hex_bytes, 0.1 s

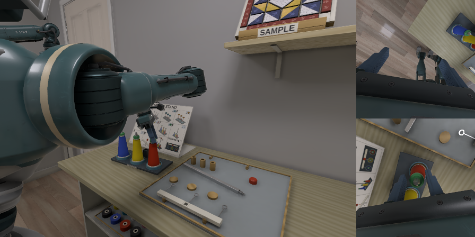R -113 264 756, 30 95 0, 0 0 -100, 42. L -581 -13 850, 0 100 0, 98 0 -20, 110. Base. Camera 1217, 0 22 98, 100 1 0

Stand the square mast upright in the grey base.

80D8097FC8008008009F6800800800800800800000800800800
